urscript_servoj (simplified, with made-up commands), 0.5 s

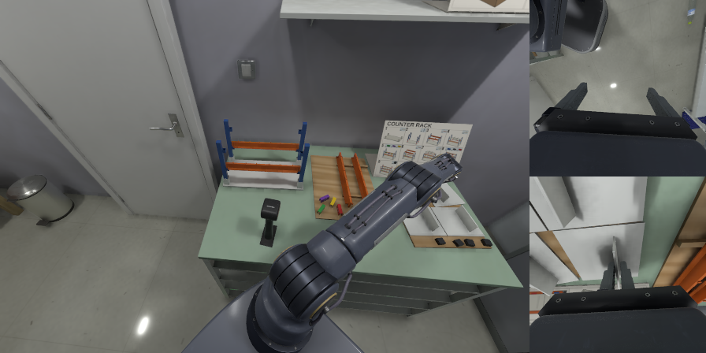R joints 102 57 3 33 18 61 -62, -7 -864 39, 21 -22 -95, 72 69 0, 10. L joints 43 -29 -22 123 -21 67 -39, 89 440 253, 1 0 -100, -34 94 0, 110. Torso joints 414. Base. Head -45 48. Camera 25 -58 742, 47 -47 -75, -71 -71 0
right: servoj([1.7788, 0.9991, 0.0550, 0.5731, 0.3103, 1.0609, -1.0736])
right: rq_move(232)
left: servoj([0.7459, -0.5121, -0.3841, 2.1492, -0.3607, 1.1708, -0.6785])
left: rq_move(0)
set_torso([0.414])
set_base([0.000, 0.000, 0.0000])
set_head([-0.7866, 0.8423])

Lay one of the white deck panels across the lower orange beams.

right: servoj([1.7802, 0.9766, 0.0542, 0.5807, 0.3095, 1.0752, -1.0689])
right: rq_move(255)
set_head([-0.7844, 0.8423])
